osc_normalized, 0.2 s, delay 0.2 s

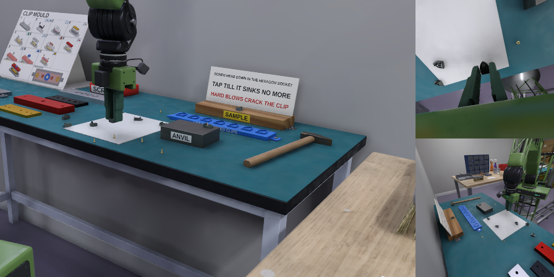R 720 46 41, 0 0 -100, -38 -92 0, 19. Camera -232 -471 338, 92 26 -30, 29 -96 5

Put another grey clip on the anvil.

[0.039, -0.217, 0.024, 0.000, 0.002, -0.393, 0.68]
